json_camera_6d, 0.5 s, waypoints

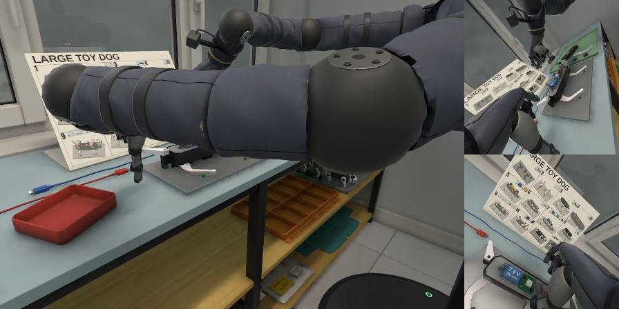R -81 -113 737, -2 93 37, -72 -27 64, 27, tips 16 17 106, 16 76 108, 6 44 74, -10 40 66, -21 39 60. L -166 -2 559, 0 73 69, -6 69 -72, 71, tips 16 12 123, 16 -104 124, 6 -43 74, -10 -40 66, -21 -39 59. Base. Camera 1024, 2 -93 -37
{"right": {"position": [-0.081, -0.113, 0.737], "rotation": [-0.693, 0.256, -0.674, -0.721, -0.267, 0.640], "gripper": 0.027, "thumb": [0.016, 0.017, 0.106], "index": [0.016, 0.076, 0.108], "middle": [0.006, 0.044, 0.074], "ring": [-0.010, 0.040, 0.066], "little": [-0.021, 0.039, 0.060]}, "left": {"position": [-0.166, -0.002, 0.559], "rotation": [0.998, 0.035, -0.043, -0.056, 0.687, -0.724], "gripper": 0.071, "thumb": [0.016, 0.012, 0.123], "index": [0.016, -0.104, 0.124], "middle": [0.006, -0.043, 0.074], "ring": [-0.010, -0.040, 0.066], "little": [-0.021, -0.039, 0.059]}, "base": [0.000, 0.000, 0.000]}

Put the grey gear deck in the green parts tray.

{"right": {"position": [-0.094, -0.071, 0.732], "rotation": [-0.680, 0.253, -0.689, -0.733, -0.262, 0.627], "gripper": 0.027, "thumb": [0.016, 0.018, 0.107], "index": [0.016, 0.076, 0.108], "middle": [0.006, 0.044, 0.075], "ring": [-0.010, 0.041, 0.066], "little": [-0.021, 0.039, 0.060]}, "left": {"position": [-0.166, -0.002, 0.560], "rotation": [0.998, 0.035, -0.044, -0.056, 0.688, -0.724], "gripper": 0.071, "thumb": [0.015, 0.013, 0.123], "index": [0.015, -0.106, 0.124], "middle": [0.007, -0.043, 0.074], "ring": [-0.010, -0.040, 0.066], "little": [-0.021, -0.039, 0.059]}, "base": [0.000, 0.000, 0.000]}
